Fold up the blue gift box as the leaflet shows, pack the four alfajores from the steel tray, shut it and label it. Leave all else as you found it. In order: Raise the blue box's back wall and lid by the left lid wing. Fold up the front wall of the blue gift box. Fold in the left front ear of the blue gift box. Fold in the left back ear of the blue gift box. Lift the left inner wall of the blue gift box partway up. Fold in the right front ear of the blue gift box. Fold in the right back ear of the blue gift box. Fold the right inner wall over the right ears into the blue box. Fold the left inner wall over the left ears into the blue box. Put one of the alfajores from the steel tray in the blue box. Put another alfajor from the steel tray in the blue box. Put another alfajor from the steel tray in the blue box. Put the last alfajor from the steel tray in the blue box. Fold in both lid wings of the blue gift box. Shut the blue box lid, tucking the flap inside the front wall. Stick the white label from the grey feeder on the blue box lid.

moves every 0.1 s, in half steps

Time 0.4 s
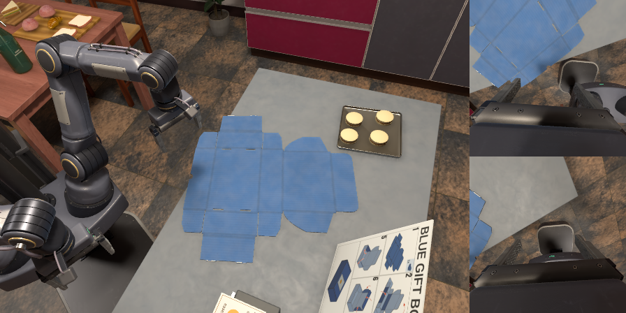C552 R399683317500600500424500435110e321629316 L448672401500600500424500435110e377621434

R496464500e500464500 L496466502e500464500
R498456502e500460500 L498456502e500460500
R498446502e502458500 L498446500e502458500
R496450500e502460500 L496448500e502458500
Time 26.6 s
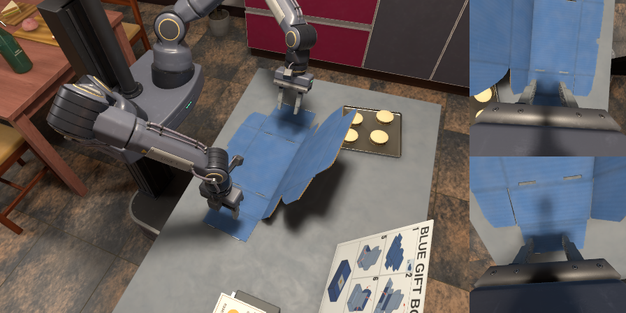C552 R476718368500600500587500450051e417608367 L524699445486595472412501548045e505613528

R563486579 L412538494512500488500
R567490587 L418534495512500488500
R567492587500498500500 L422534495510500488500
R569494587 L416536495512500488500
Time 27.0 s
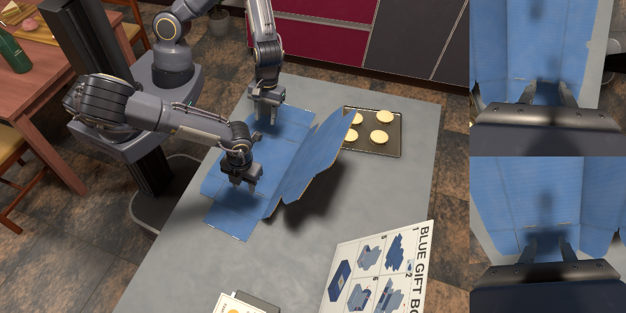C552 R490715387500600500588500452045e429609375 L506707443495598481412504548045e501605518

R567498583 L412536494512498488500
R569502583 L404540492514498489500e482488411
R571508579 L402542492515498487500e480496401
R571514577 L410540494513498487500e474500399
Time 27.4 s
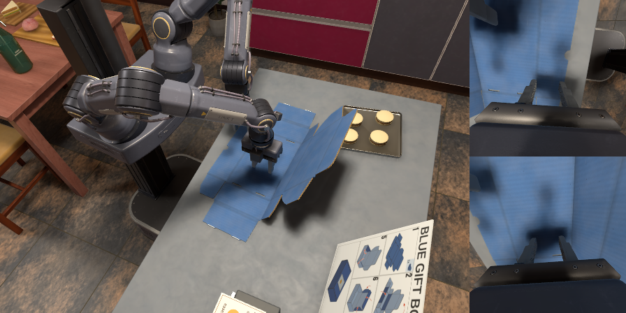C552 R506716404500600500588500452045e443614385 L486716441504600492413507548045e497602500

R561520569 L440524496508500492500e479500431
R550524554 L474510499504500498500e491502470
R529530531 L494502502e500504494
R511536514 Le502504500
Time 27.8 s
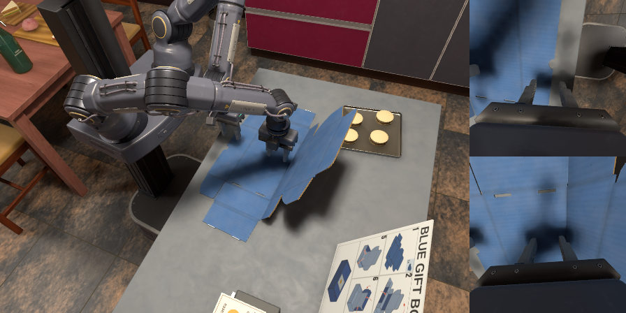C552 R516720416500600500588500452045e453623394 L478719441508600496413509548045e494602490

R502530504
R500518500
R498514498
R496520500
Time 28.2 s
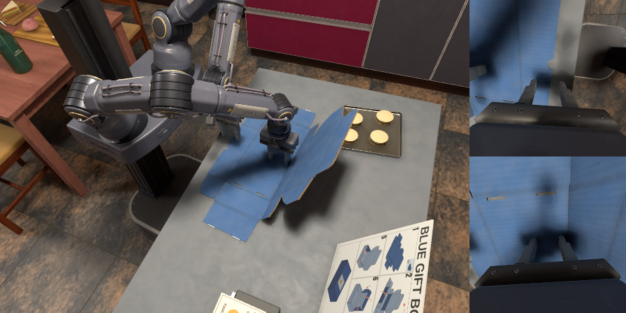C552 R517725417500600500588500452045e454625394 L478719441507600496413509548045e494602490

R496526500
R496528500
hold
hold
hold
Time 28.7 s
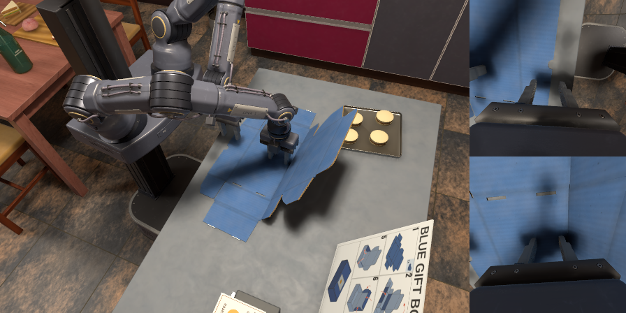C552 R517725417500600500588500452045e454626394 L478720441507600496413509548045e494602490

L506516492
L511532484
L511528486
L506514494
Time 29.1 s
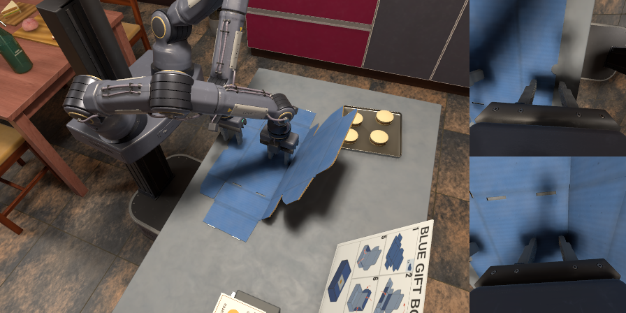C552 R517725417500600500588500452045e454626395 L480724438507600496413508548045e496606487

L508506496
L512502494
L514498493
L512496494500500498500
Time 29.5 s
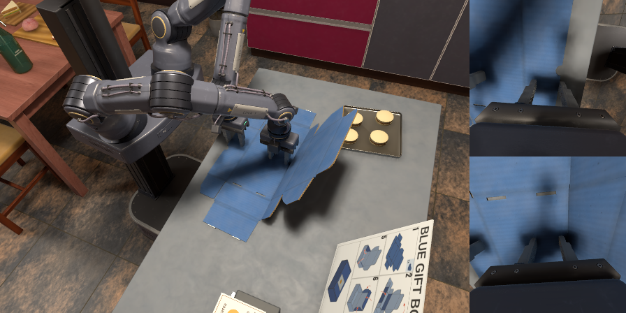C552 R517725416500600500588500452045e455626395 L482725438507600496413508548046e497607486

L510490494496500494500
L508482494494500492500
L510474494
L512470492
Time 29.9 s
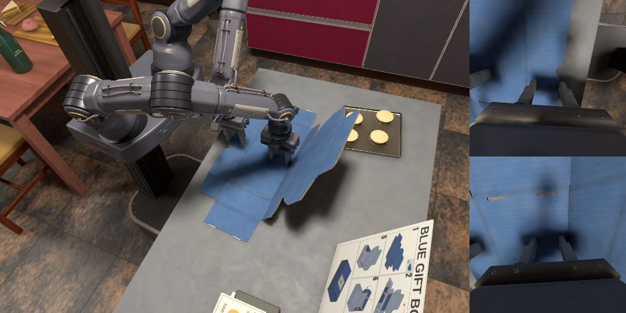C552 R518725416501600500588500452045e455626395 L483722437509599495413511548047e495605488

L516468491
L516466489498500496500
L518468489496500494500
L514472491494500492500
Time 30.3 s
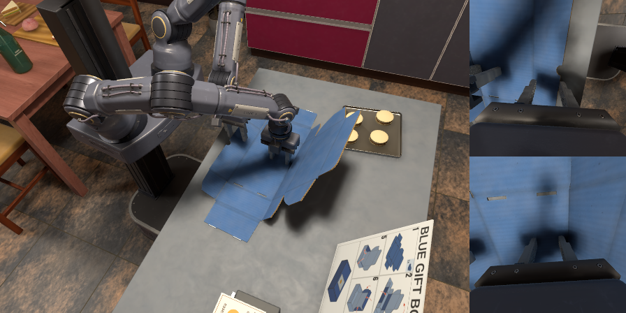C552 R518725416501600500588499452044e455626395 L485716436511599494413512549046e494601491

L498478500492500488500
L475488513492500488500e476476499
L471500515492500488500
L475514513492500488500
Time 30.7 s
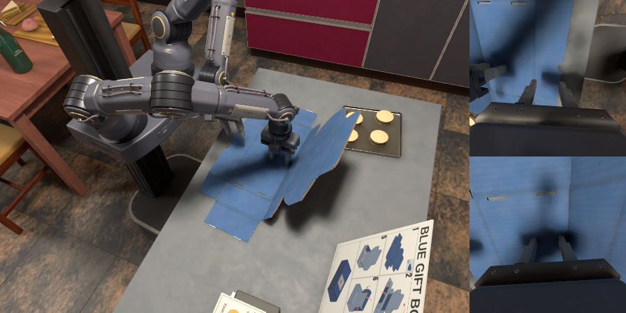C552 R518725416501600500588500452044e455626394 L483713437518598490415521548045e489597491

L482536509494500488500
L490548508494500490500
L502536500492498490500
L510518494492498488500
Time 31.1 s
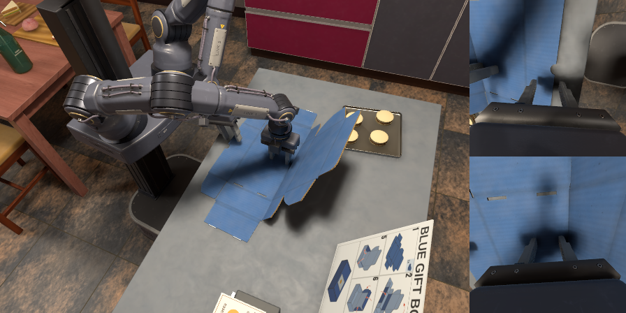C552 R518725416501600500588500452044e455626395 L480721439526595485417530547045e488600482

L514502491494500488500
L512492492494500490500
L512478494494500490500
L508470496494500490500
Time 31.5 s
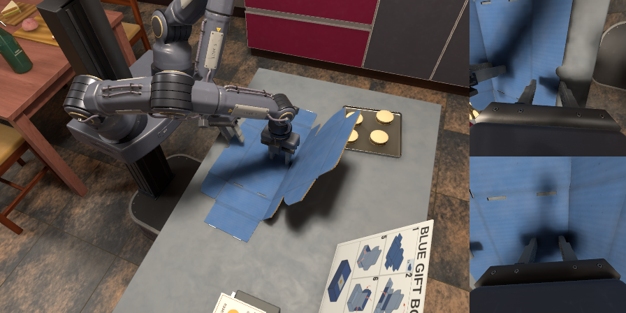C552 R518725416501600500588499452044e455626395 L482721437535592480420540545046e487600480

L508478498
L506492498
hold
hold
